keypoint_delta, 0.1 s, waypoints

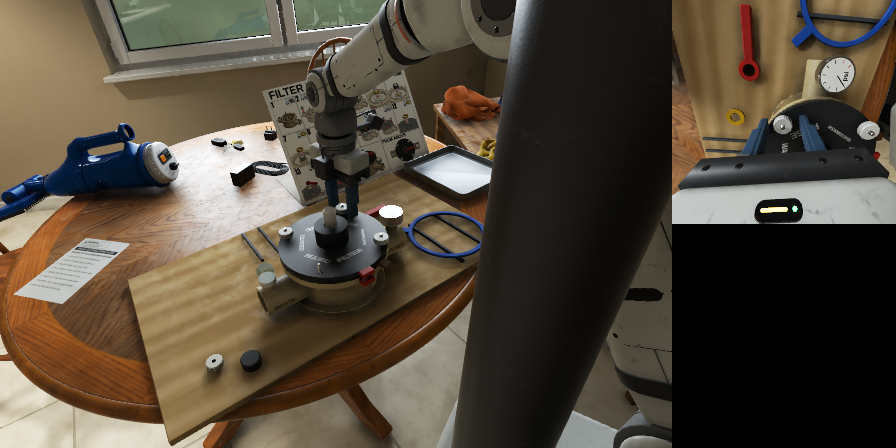R -26 402 634, -1 100 0, 66 0 -75, 44. Base. Camera 529, -6 57 82, 100 10 0

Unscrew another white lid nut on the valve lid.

R499500500521500478481499523 B500500500
